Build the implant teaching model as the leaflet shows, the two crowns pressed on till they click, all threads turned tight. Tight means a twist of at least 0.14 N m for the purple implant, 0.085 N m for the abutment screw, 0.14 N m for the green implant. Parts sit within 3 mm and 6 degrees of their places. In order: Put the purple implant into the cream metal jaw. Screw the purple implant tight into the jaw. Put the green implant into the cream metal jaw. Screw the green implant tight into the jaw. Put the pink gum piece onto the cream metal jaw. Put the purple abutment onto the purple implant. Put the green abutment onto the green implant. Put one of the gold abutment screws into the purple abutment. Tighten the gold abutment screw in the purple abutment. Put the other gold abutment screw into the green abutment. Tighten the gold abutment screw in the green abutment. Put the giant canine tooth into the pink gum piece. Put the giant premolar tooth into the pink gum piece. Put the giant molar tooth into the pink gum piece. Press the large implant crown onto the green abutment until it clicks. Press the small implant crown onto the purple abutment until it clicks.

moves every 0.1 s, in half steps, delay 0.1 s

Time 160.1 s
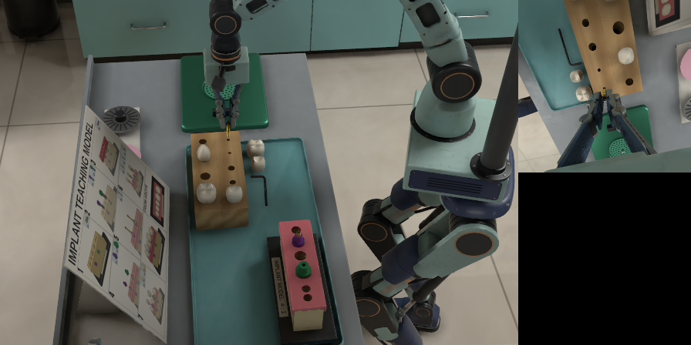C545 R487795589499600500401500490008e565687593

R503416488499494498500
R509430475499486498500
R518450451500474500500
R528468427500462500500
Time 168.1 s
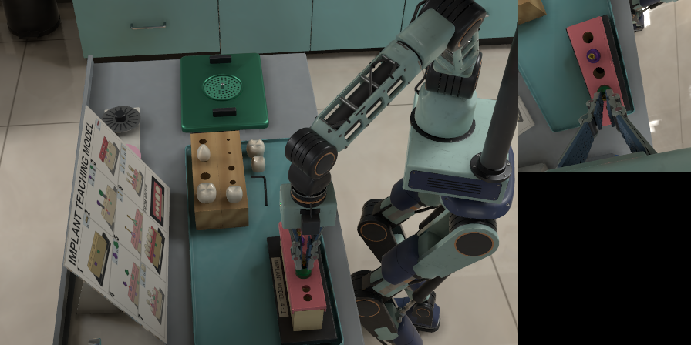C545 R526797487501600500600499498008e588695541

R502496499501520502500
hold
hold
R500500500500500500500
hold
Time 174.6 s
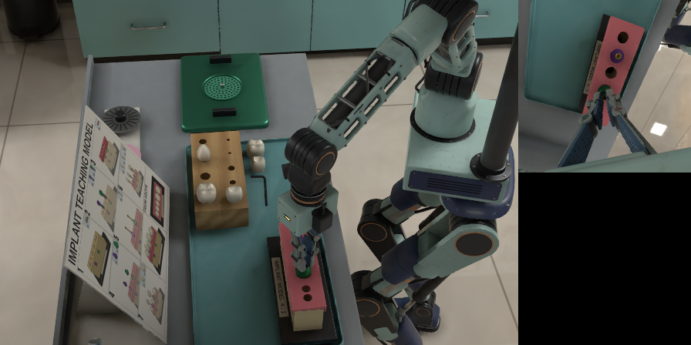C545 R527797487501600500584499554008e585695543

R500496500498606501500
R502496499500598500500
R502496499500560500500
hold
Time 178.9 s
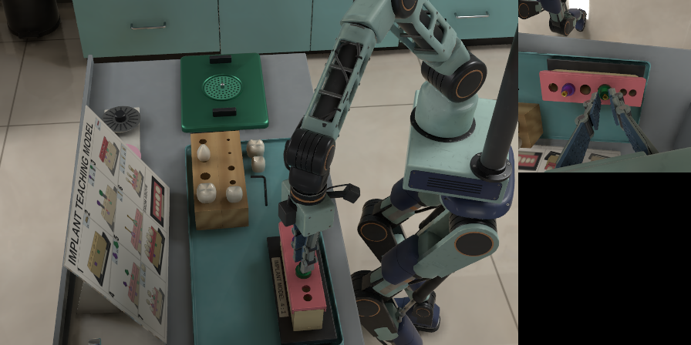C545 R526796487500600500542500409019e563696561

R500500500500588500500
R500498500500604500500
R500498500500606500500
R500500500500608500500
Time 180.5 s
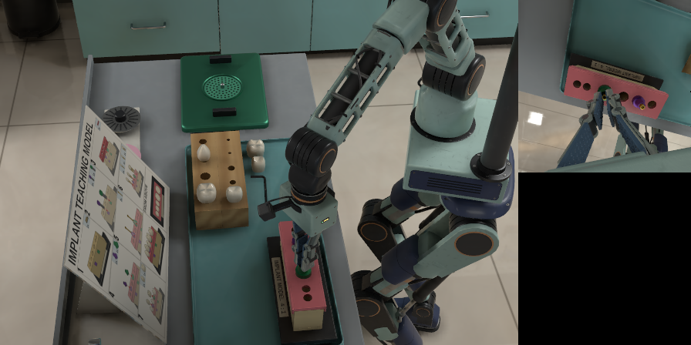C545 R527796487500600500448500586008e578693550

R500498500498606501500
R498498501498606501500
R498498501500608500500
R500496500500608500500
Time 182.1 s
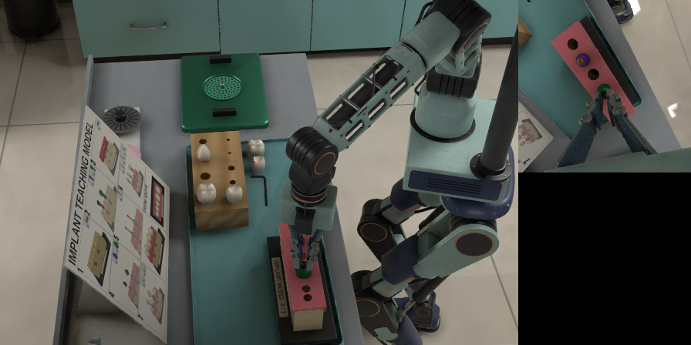C545 R526796486500600500598500479013e590696539

R501502502500450500500
R501502502502412499500
R500500500503396501500
R500500500501394502500
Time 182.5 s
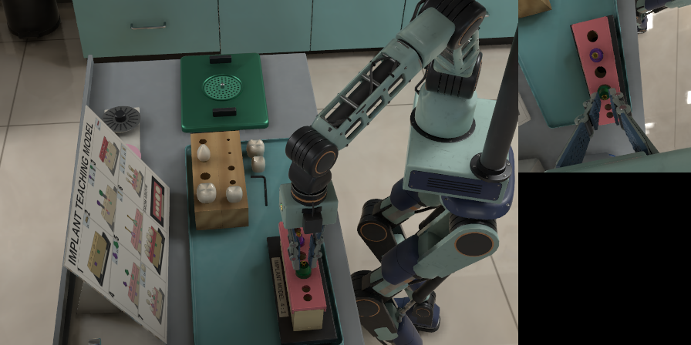C545 R526796487500600500597500525019e588695541

R500500500500394500500
R498500501500394500500e486496513
R500500500500392500500
R502500499502392499500
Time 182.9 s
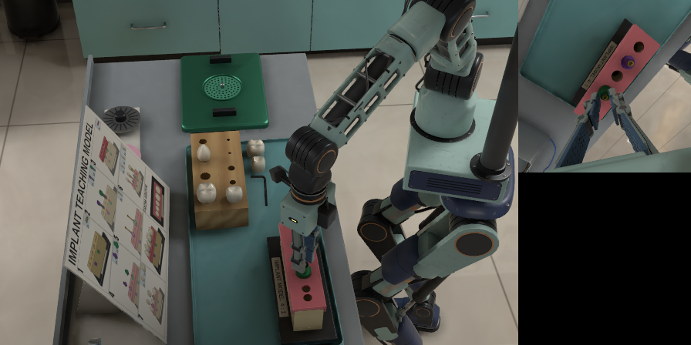C545 R526796487500600500548500588019e585694545

R499500503502394499500
R500502500500394500500
R500500500500392500500
R500500500501392502500
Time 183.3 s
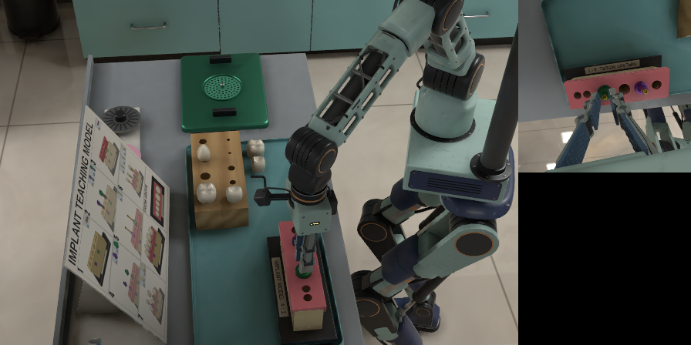C545 R527796487500600500468500595019e580693548

R500500500500394500500
R500500500500394500500
R498500501501394502500
R500500500503394501500
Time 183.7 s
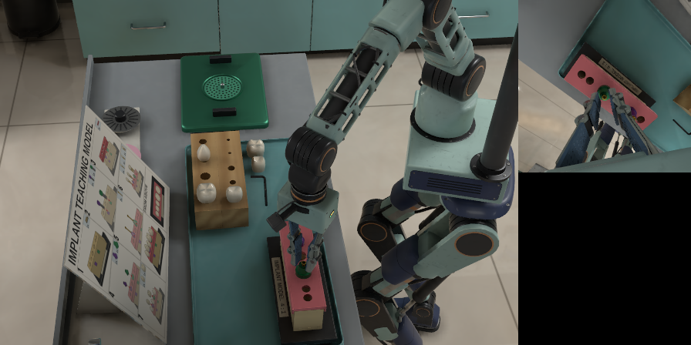C545 R526796487500600500409500541019e576693552

R502500499502394499500e486502508
R500502500500394500500
R501500502500394500500
R501500502500394500500
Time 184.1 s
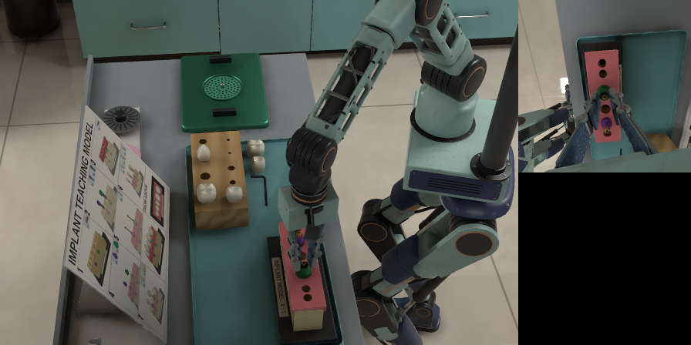C545 R527796487500600500408500461019e573693554

R500500500500392500500
R500500500501394502500
R498500501501394502500
R500500500502394499500
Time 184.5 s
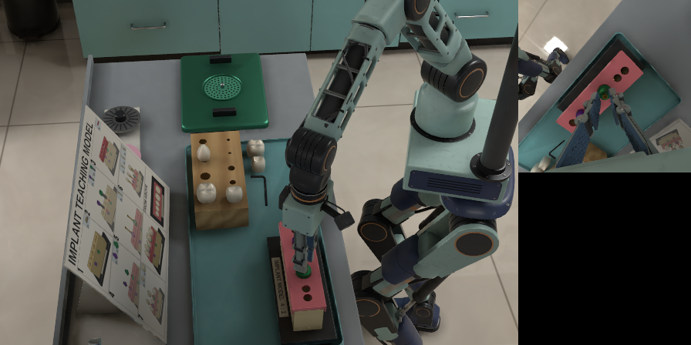C545 R527796487500600500465500406019e568694558

R500500500502394499500
R500502500500402500500
R500500500500438500500
hold
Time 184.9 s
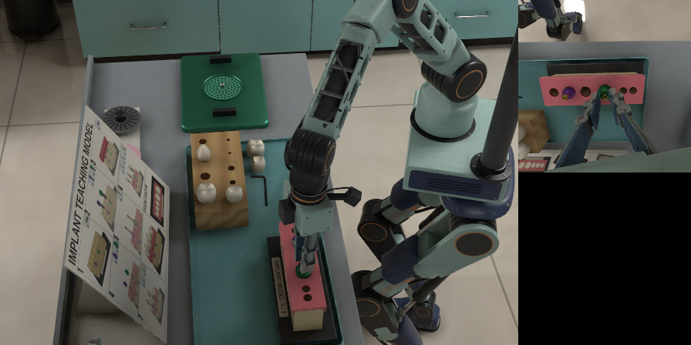C545 R527796487500600500539500408019e563696561

hold
hold
R500500500500502500481
R500500500500512500500
R500500500498548501500e518492490
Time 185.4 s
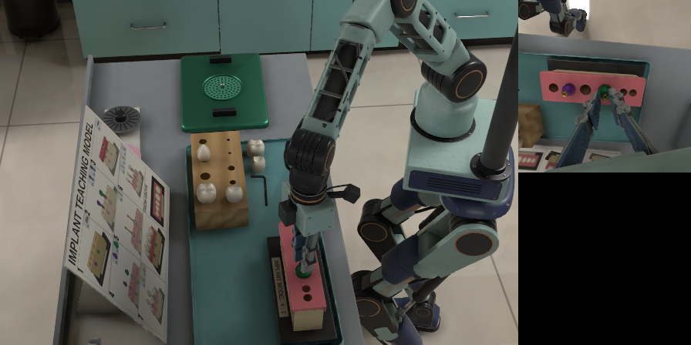C545 R527796487500600500542500409017e562696561

R499500503500588500500
R498500501500606500500
R498500501500608500500
R499500503500606500500
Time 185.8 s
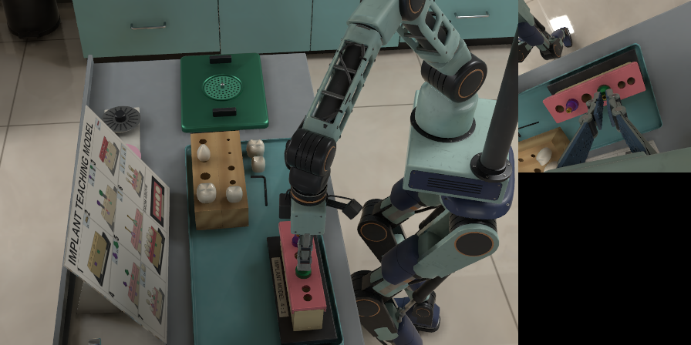C545 R527796486500600500487500401009e566695558

R498500501500608500500
R498498501500608500500
R498498501500606500500
R501498502500608500500
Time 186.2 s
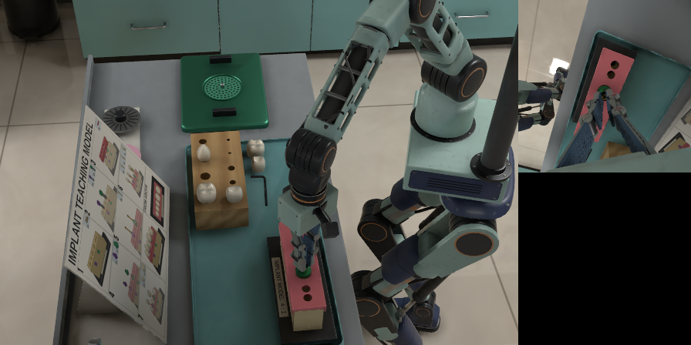C545 R527796486500600500418500442008e570694555

R501498502498606501500
R501498502500608500500
R500498500500608500500e523500482
R500498500500606500500
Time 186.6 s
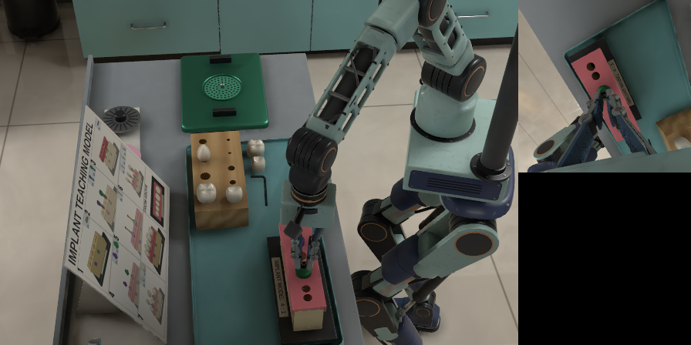C545 R527796487500600500402500521008e574693553

R500498500500606500500
R500498500499608498500
R501498502498608501500
R501498502498606501500
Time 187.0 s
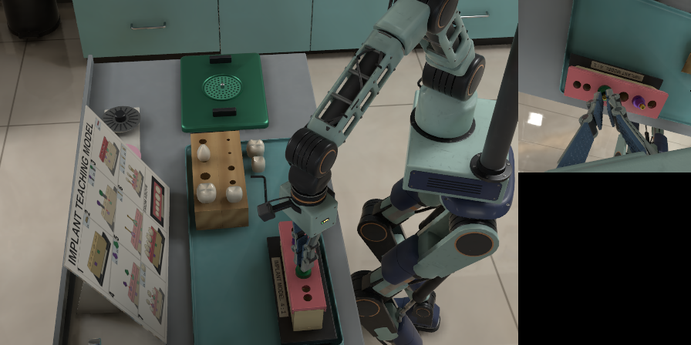C545 R527796487500600500449500586008e579693549

R500498500500608500500
R500498500499606498500e522504480
R500498500498606501500
R500496500500608500500
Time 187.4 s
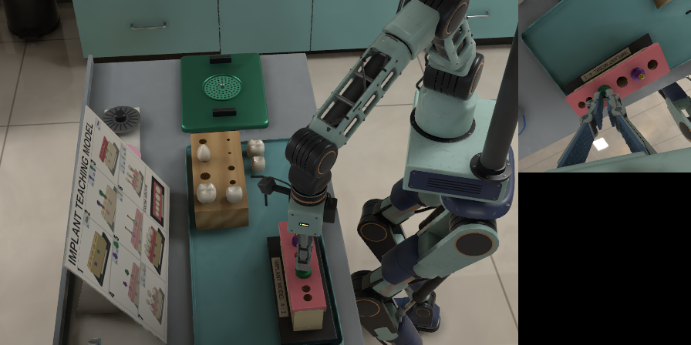C545 R526796487500600500528500596008e583694546

R500496500500606500500
R500496500498606501500
R500496500498606501500
R500496500500606500500
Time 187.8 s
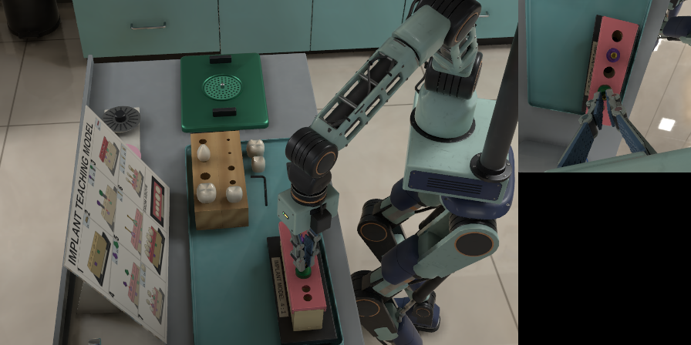C545 R526796487500600500589500545008e587695542

R502496499500596500500
R502496499498560501500
R500496500500520500500
hold
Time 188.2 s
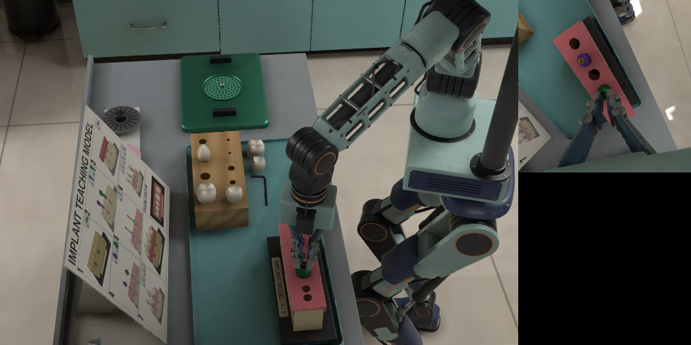C545 R526797487500600500598500480008e590696539

hold
R500496500498498501510
R500496500500488500500
R500496500500450500500
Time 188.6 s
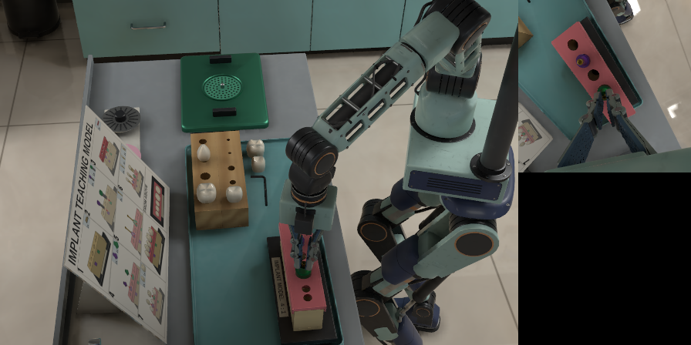C545 R526797487500600500598500479009e590696539

R501500502500414500500
R501502502501398502500
R500502500501392502500e486496513
R500502500502392499500
